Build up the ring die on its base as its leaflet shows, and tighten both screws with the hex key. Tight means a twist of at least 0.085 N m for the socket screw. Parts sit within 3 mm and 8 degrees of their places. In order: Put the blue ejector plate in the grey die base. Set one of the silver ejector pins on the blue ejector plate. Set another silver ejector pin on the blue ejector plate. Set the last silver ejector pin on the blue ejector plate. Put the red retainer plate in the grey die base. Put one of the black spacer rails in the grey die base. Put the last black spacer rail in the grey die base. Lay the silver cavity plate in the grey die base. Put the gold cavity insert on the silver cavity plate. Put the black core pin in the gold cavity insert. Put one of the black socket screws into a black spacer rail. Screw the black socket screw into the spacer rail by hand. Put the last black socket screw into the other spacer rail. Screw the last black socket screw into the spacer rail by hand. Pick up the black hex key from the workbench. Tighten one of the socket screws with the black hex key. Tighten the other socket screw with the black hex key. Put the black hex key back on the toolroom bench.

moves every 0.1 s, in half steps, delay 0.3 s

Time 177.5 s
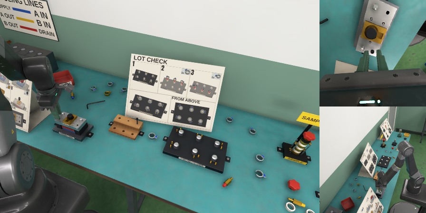C542 R403655402500600500509500400017e399515360

R601490505500460500500
R613494506499456498500
R617498506501454497500
R617498506502454499500
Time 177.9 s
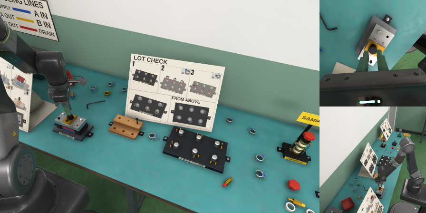C542 R417650403499600500528500404026e406512356

R616498504500454500500
R615496507499454498500
R615496507501454497500
R615498507501454497500
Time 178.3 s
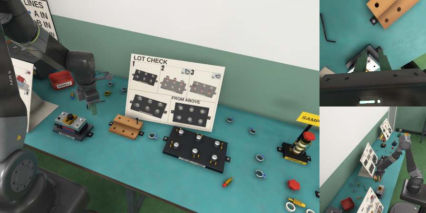C542 R443650404499600500559501419026e419513359

R615502505501456497500
R607506504499458498500
R587514503499466498500
R563522504501476497500
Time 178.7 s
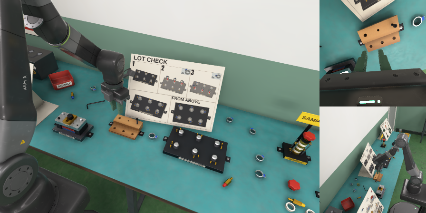C542 R468649406499600500583501444026e432516361

R532528502501486497500
R511528499
R502516499
R499506498500500500500
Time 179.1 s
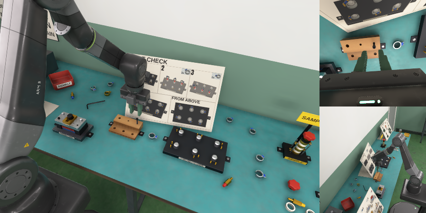C542 R485653407500600500593500465026e443521365

hold
hold
hold
hold
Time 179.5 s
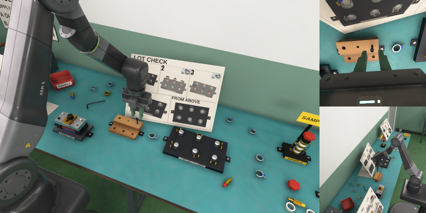C542 R486656407500600500594500466026e445524368

R497498499
hold
R497498499
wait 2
R497510499
R497522499
R499524498
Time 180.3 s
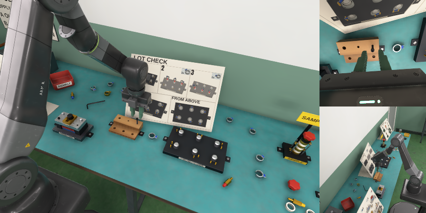C542 R485656407500600500594500466026e445524368

R499518498
R499510498
hold
hold
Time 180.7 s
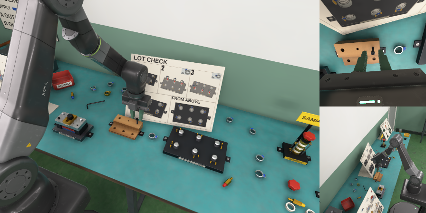C542 R485661407500600500594500466026e446526370

R499498498500500500474
hold
hold
hold
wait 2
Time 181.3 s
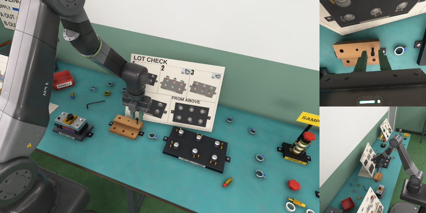C542 R485662407500600500594500466026e447526371

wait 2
R499476498
R497452499
R492438497500498500500
R487438496500494500500
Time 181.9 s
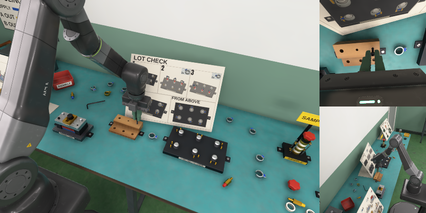C542 R485662407500600500594500466008e447526371

R474444493500486500500
R457452490500478500500
R430460486500466500500
R407468480500456500500
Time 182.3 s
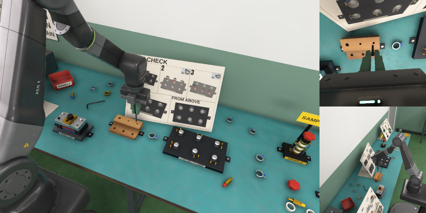C542 R484651407500600500594500467008e442520364

R392476476500448500500
R385484473500442500500
R383488472498440501500
R384488474499440503500
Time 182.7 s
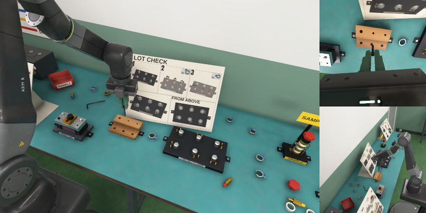C542 R470641404500600500600500492008e431513355

R386490474499442503500
R392494476501446502500
R412500482501458502500
R437508487501470502500
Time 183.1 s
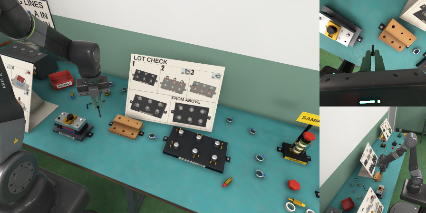C542 R444638398501600500593499535008e419508345

R467518492499482503500
R487524497
R497520499
R499514498
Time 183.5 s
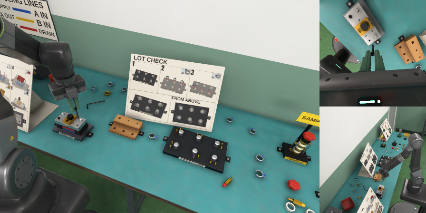C542 R425638394501600500577499564008e412506339

hold
R502500499
hold
hold
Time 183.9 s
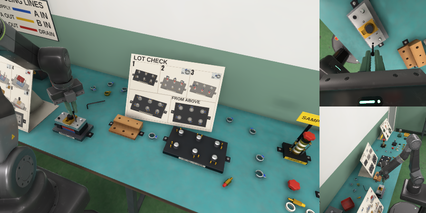C542 R424642394500600500575500566008e411507343

hold
hold
hold
R502500499
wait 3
R499502498
R499508498
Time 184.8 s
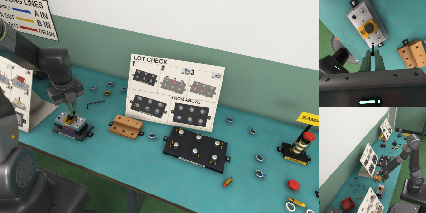C542 R424642394500600500575500566008e411507344

R501510497
R502510499
R500508500
R499508498
R499508498
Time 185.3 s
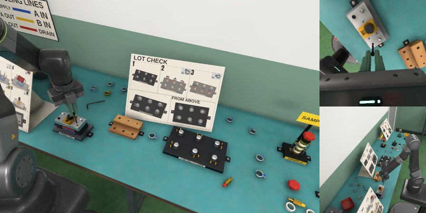C542 R424644394500600500575500566008e411508345

R500510500
R502508499
R502506499
R499506498
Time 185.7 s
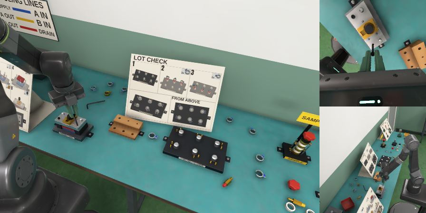C542 R424646394500600500575500566008e411508347

R499510498
R500510500
R502510499
R501510497
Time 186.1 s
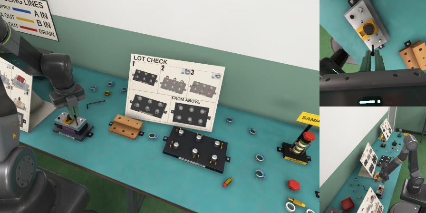C542 R424648394500600500575500566008e411509349

R501510497
R500510500
R500510500
R499510498
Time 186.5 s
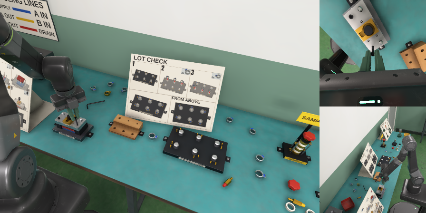C542 R424650394500600500575500566008e411510352

R501510497
R501510497
R500510500
R500510500
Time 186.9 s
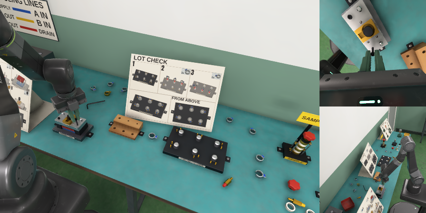C542 R424653394500600500575500566008e411511355

R500510500
R501510497
R501510497
R501510497
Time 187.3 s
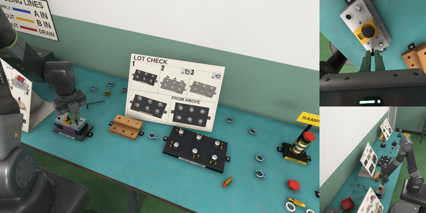C542 R424655394500600500575500566008e410513357

R500510500
R500510500
R499508498
R501504497
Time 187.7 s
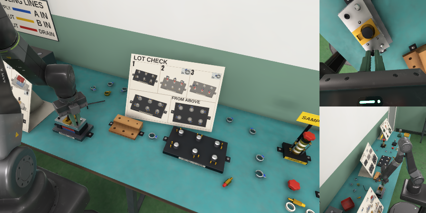C542 R424658394500600500575500566008e410514360

R502500499
hold
hold
hold
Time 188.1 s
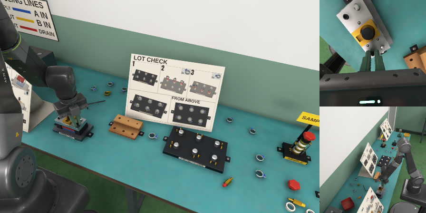C542 R424659394500600500575500566008e410515362

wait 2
R502500499500544500500
R502500499500588500500
R502500499499602498500
R502498499499604498500
R502498499500606500500
R502498499500606500500
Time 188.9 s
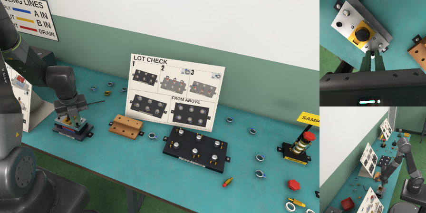C542 R424659394500600500592501539008e410515362

R502498499500604500500
R502498499500604500500
R502498499500606500500
R502498499500606500500
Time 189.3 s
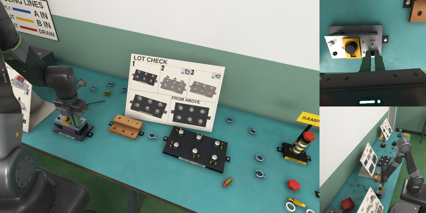C542 R424659394500600499593500462008e410515362

R504498498499604498500
R504498498499604498500
R504498498500606500500
R504498498500606500500
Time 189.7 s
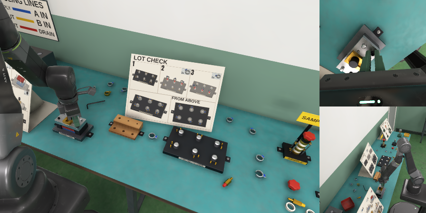C542 R424659394499600500538500408008e410515362

R504498498499606498500
R503498496499604498500
R503498496499604498500
R503498496499598498510
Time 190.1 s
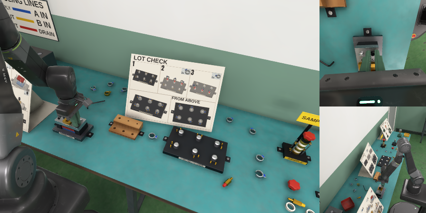C542 R424659394499600500461499408008e410515362

R503498496500566500509
R503498496500522500500
R503498496499464498500
R502498499500416500500
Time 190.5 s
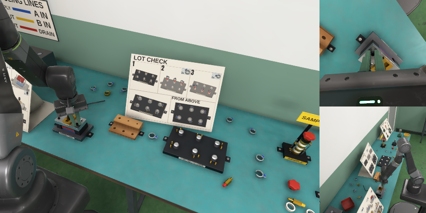C542 R424659394499600500408499460008e410515362

R500500500500396500500
R499500498500392500500
R499498498500392500500
R501498497501392502500
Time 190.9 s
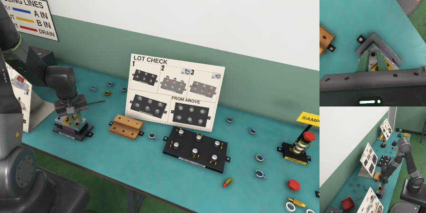C542 R424659394500600500413500451017e410515362

R501500497501392502500
R502500499500392500500
R500498500500392500500
R500498500500392500500
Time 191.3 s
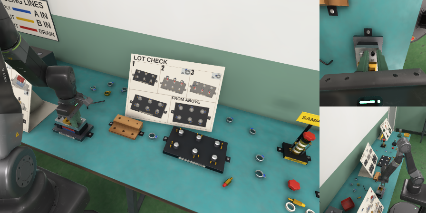C542 R424659394499600499486499401017e410515362

R499500498500392500500
R501500497501392502500
R501500497501392502500
R502498499500392500500
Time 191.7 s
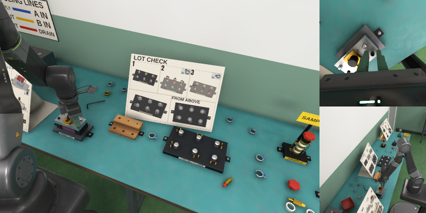C542 R424659394500600499563500422017e410515362

R499498498500392500500
R499498498502392499500
R502500499502392499500
R500500500500392500500
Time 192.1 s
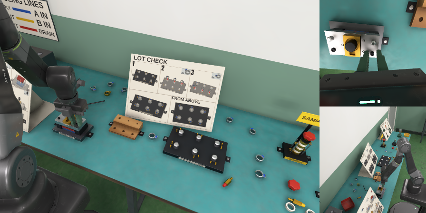C542 R424659394500600499600500493017e410515362

R500500500500394500500
R499498498500394500500
R501498497500392500500
R502500499501392502500
